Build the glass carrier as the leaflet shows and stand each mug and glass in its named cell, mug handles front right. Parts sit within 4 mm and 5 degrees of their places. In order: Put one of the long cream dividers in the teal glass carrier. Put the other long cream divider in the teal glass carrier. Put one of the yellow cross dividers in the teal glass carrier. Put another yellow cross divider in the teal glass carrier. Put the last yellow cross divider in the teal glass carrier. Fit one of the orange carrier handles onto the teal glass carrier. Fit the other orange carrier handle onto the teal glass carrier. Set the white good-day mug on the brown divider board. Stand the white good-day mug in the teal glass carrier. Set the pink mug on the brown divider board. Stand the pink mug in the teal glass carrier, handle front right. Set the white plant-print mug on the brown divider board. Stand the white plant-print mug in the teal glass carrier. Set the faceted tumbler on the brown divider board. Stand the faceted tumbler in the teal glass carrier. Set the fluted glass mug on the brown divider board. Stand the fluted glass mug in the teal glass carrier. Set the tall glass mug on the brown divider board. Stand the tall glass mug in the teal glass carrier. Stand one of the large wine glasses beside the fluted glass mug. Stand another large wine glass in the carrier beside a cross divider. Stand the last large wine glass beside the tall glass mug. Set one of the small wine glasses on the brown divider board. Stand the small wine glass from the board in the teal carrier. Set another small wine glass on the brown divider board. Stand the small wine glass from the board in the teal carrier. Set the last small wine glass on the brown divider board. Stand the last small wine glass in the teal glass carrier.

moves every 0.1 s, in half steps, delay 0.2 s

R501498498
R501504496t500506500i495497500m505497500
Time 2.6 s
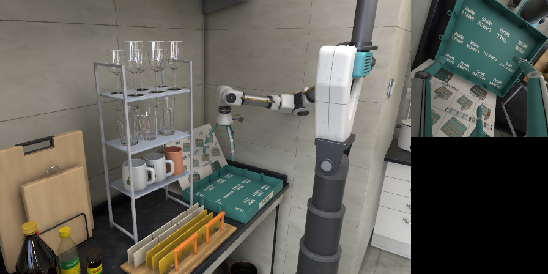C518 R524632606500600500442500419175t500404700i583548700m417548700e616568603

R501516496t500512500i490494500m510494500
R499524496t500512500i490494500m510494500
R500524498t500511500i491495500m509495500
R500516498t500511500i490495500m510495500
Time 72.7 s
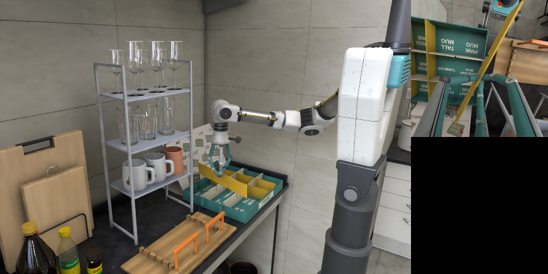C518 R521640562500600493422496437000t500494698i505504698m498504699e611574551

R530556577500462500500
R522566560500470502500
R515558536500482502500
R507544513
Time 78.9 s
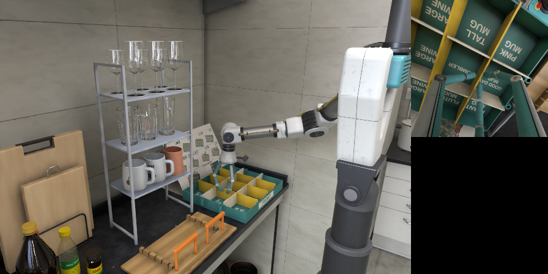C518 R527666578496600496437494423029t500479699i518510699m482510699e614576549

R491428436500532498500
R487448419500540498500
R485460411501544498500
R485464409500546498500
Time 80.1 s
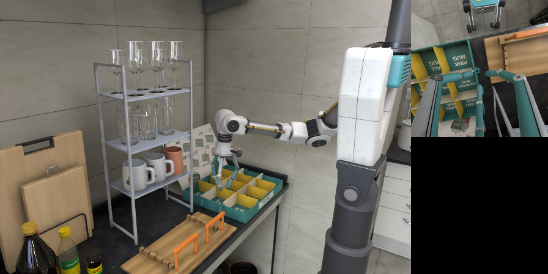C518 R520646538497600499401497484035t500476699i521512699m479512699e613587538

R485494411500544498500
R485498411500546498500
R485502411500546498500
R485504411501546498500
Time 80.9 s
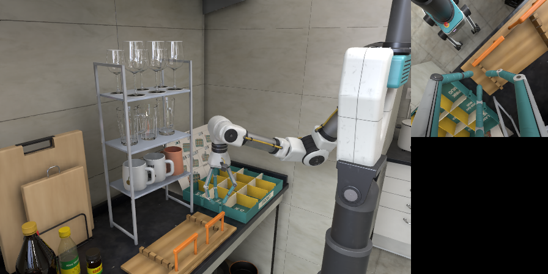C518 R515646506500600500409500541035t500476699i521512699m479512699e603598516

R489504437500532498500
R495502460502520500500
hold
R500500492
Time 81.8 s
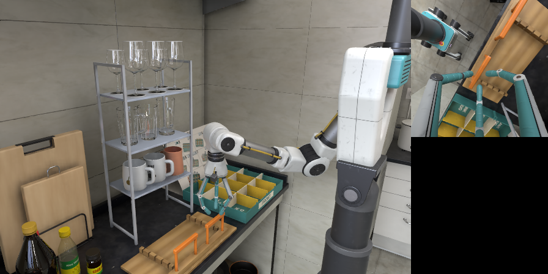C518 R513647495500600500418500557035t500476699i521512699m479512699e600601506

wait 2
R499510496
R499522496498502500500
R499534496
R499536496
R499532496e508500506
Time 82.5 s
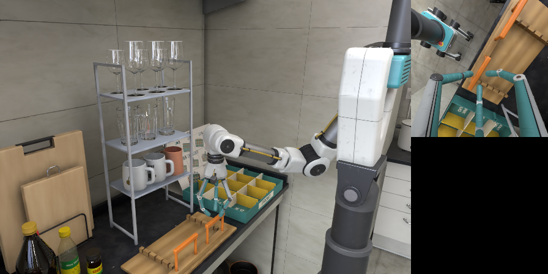C518 R513651495500600499418500558035t500476699i521512699m479512699e600601505

R501526498
hold
R501506498
R499500496
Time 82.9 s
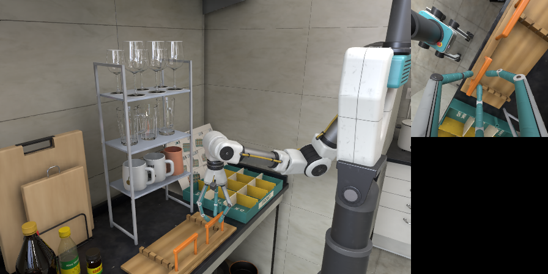C518 R513656495500600499419501558035t500476699i521512699m479512699e601601506

Rt500502500i498499500m502499500
Rt500507500i494496500m507496500
Rt500511500i490495500m510494500
Rt500501500i499500500m501499500
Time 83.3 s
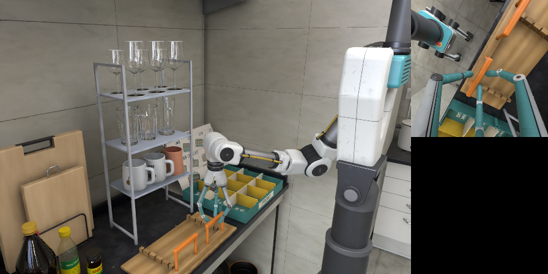C518 R512656495500600499418500558026t500481699i517510699m483510699e601601506

Rt500509497i488493496m511493496
Rt500522491i473484487m527484487
Rt500535485i459476477m542476477
Rt500536484i467477480m534476479
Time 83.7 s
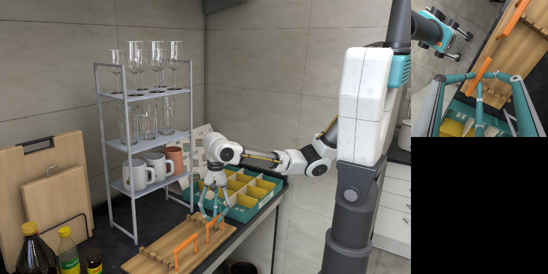C518 R512656495500600499418500558008t500485698i505506696m495506696e601601506

Rt500536484i470476481m530475481
Ri470475481m529474481
Rt500535484i471474481m528474481
Rt500534485m528473481
hold
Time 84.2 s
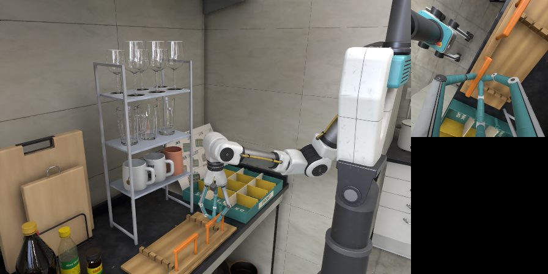C518 R512656495500600499418500558006t500486698i504506696m496506696e601601506

Ri472473481m527473481
hold
Ri473473481m526472481e498490527
Re496478554
Rt500535484i474473482m525472482e493466576
Re493462574
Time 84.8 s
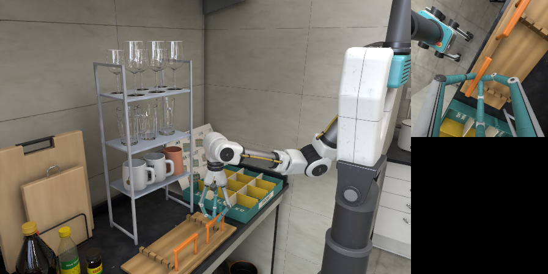C518 R512656495500600499418500558006t500485698i504506696m496506696e601600510

hold
Ri476473483m524472483
hold
Rt500536484i476472483m523471483
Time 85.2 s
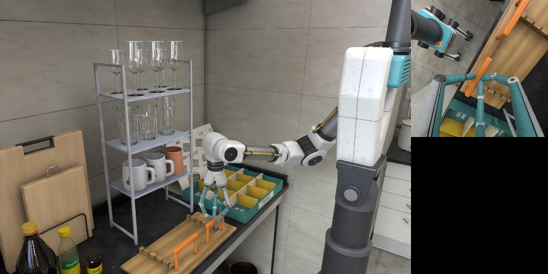C518 R512656495500600500418500558006t500485698i504506696m496506696e600595519

hold
Ri477472483m522471483
R501494498
R501478498i478472484m521470484
R501456498e493490514
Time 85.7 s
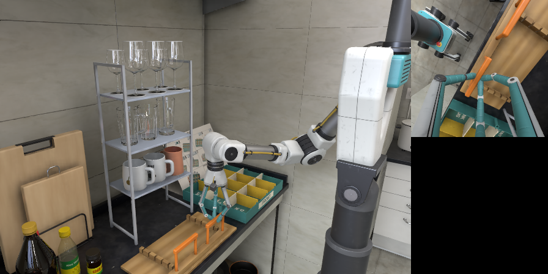C518 R512656495500600499418500558006t500485698i504505696m496505696e600595519

R500422502e485482524
R499404515500506500500t500537483i480471484m519470484e479462550
R500428551500518500500e490444580
R503470592500532498500e509434599
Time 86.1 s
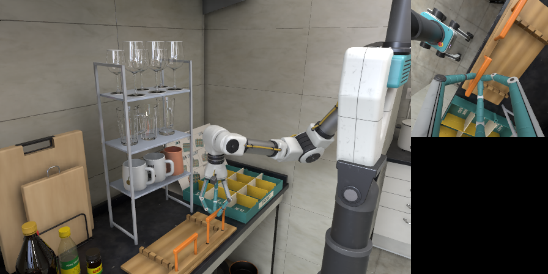C518 R512643497499600500420500560006t500485698i504505696m496505696e598592523

R510504621500542498500i481471485m518470485e530450585
R517512632500544500500t500536485i467478479m533478479e543470562
R528508629500544500500e552484545
R537496629500542500500
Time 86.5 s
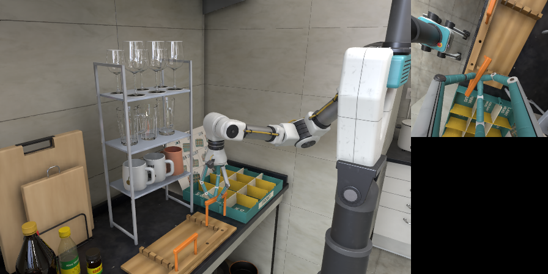C518 R514643518500600500436500577006t500485698i504506696m496506696e602583537

R546486627500540500500
R552480623500538500500t500534485i467476478m533476478
R553478621502538500500
R555476621502538500500
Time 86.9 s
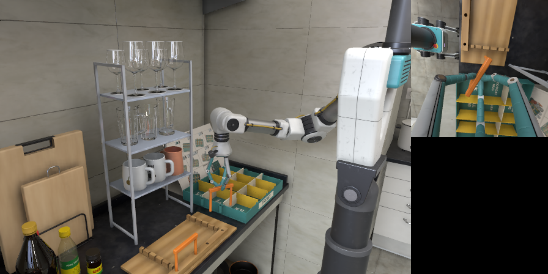C518 R522641541500600499457501590006t500485698i504506696m496506696e612581544

R555478621502538500500
R556480623502538500500e551470533
R558482622502540500500
R558484622500540500500
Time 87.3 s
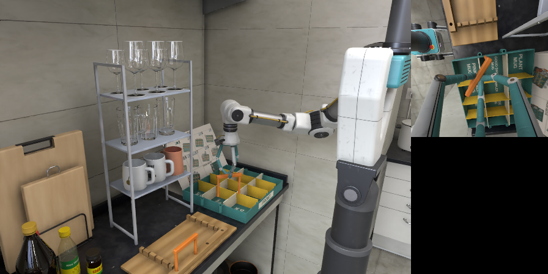C518 R531638560500600500477500597006t500485698i504506696m496506696e621577550

R559488622500540500500
R559492622500538500500
R561494619502538500500
R561496619502538500500
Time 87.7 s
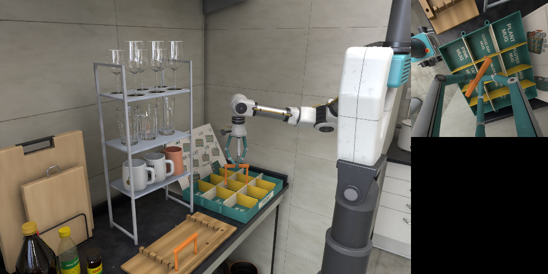C518 R541637582500600499501501600006t500485698i504506696m496506696e628573554

R563500619502538500500e517474521
R563502619502538500500e509472520
R565504618502538500500
R565502618502538500500
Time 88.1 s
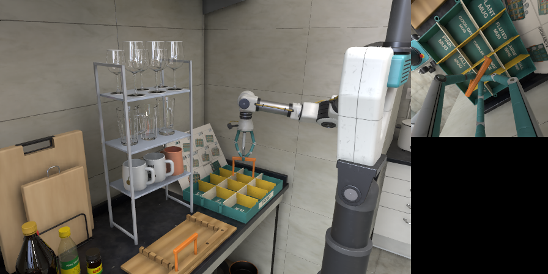C518 R552637604500600499524501597006t500485698i504506696m496506696e631568558

R565504618502538500500
R562506615502538500500
R557514604502534500500
R549524585502530500500
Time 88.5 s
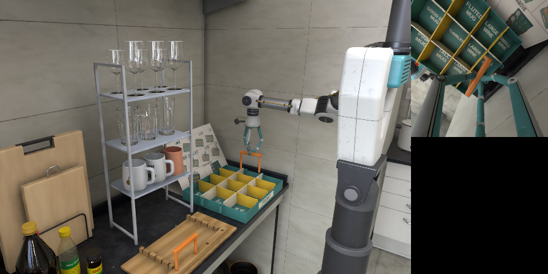C518 R563639626500600499546501589006t500485698i504506696m496506696e628564560

R533530554
R516532523
R505522503
hold
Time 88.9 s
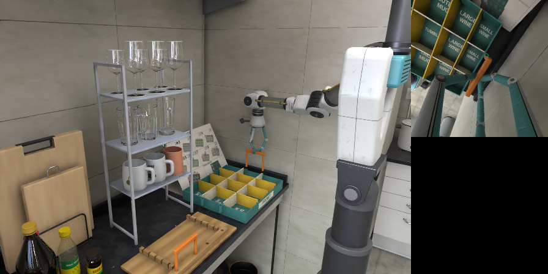C518 R570644638500600499557501582006t500485698i504506696m496506696e620560561

hold
hold
hold
hold
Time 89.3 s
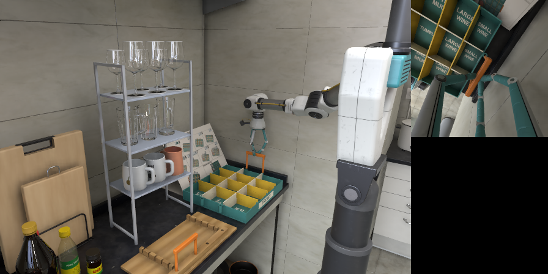C518 R570646638500600500557500582006t500485698i504506696m496506696e620561561

R500494492
hold
hold
R503494493
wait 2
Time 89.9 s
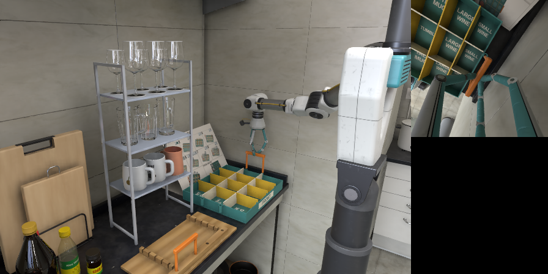C518 R569645638500600500557500582006t500485698i504506696m496506696e621561561

hold
R497496497500500502500
R496496499
R496500499
R499506496
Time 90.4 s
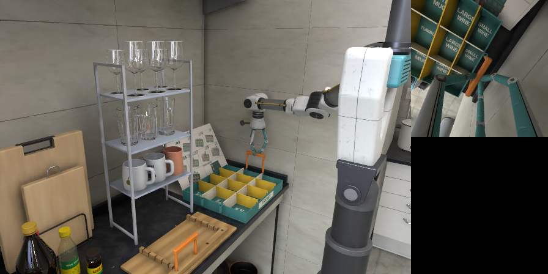C518 R569645638500600500557500582006t500485698i504506696m496506696e621561561

R501512496
R501516496
R501522496
R501526494
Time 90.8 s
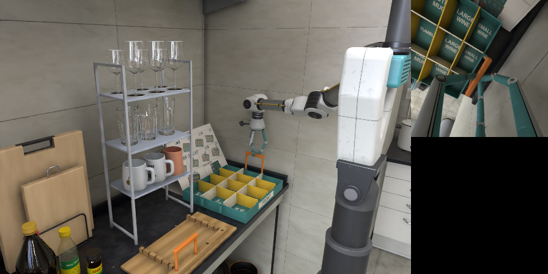C518 R569647638499600500557501582006t500485698i504506696m496506696e619561561

R501526494502500500500
R501522494
hold
R503502495
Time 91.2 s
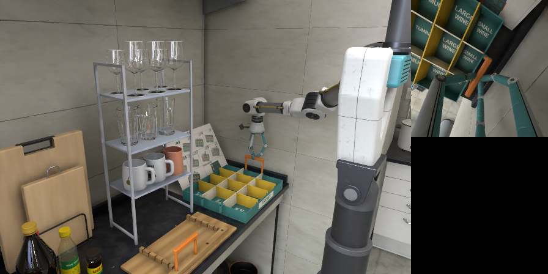C518 R569653638500600500557500582006t500485698i504506696m496506696e616562559

Ri467477479m533477478
hold
hold
R501508494
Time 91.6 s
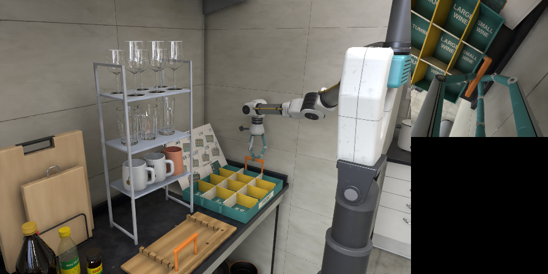C518 R569653639500600500557500582006t500486697i504506696m496506696e615562559

R501514494
R502520491
R502524491
hold
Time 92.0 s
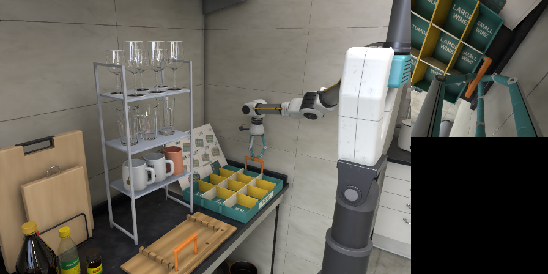C518 R569654639499600501557500582006t500486697i503507696m496507696e613561559

R503522493
hold
R503520493
R503512493
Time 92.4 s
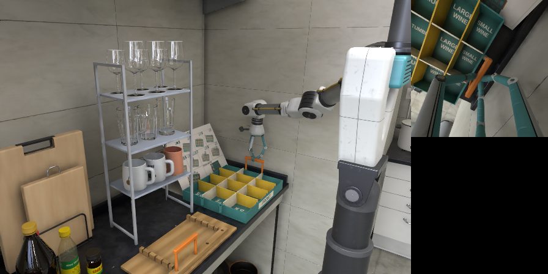C518 R569654638499600501557500582006t500486697i503507696m496507696e612561559

R503502493
R503496493
R503490495
R503490493
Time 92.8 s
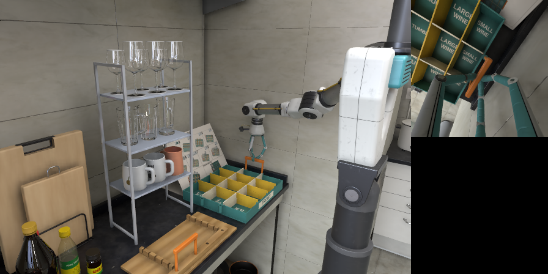C518 R569654638499600500557500582006t500486697i504507696m497507696e614562559

hold
hold
hold
Rt500526490i475482485m525482485
